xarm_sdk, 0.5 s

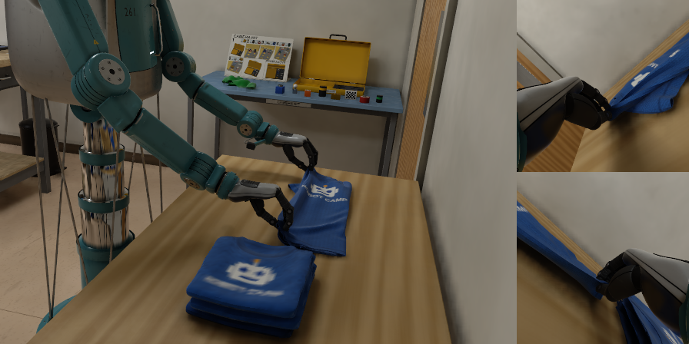R 573 -221 43, 54 0 -84, 84 1 54, 0, tips 13 45 122, 23 54 124, 5 58 125. L 570 206 43, 53 0 -85, -85 -1 -53, 0, tips 17 -43 122, 23 -58 125, 4 -57 124. Base. Camera 734 -1232 535, -20 92 -34, 97 24 7
right.set_servo_cartesian([573.2, -221.3, 43.4, 147.5, 0.3, 90.6])
right.set_gripper_position(0)
right.move_thumb(12.6, 44.6, 121.8)
right.move_index(22.5, 53.9, 123.9)
right.move_middle(5.1, 58.4, 125.4)
left.set_servo_cartesian([570.3, 206.0, 42.7, -148.0, -0.4, -89.7])
left.set_gripper_position(0)
left.move_thumb(17.3, -43.4, 122.2)
left.move_index(23.0, -58.1, 124.8)
left.move_middle(3.7, -57.2, 124.4)
base.move(0.0, 0.0, 0.0)

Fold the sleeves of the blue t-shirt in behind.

right.set_servo_cartesian([548.3, -221.7, 32.5, 147.5, 0.3, 90.6])
right.move_thumb(19.7, 74.8, 103.6)
right.move_index(19.5, 33.9, 113.8)
right.move_middle(5.2, 44.0, 118.4)
left.set_servo_cartesian([545.7, 205.7, 31.9, -147.9, -0.4, -89.8])
left.move_thumb(20.1, -74.5, 104.2)
left.move_index(19.3, -34.7, 113.2)
left.move_middle(4.6, -45.2, 118.3)
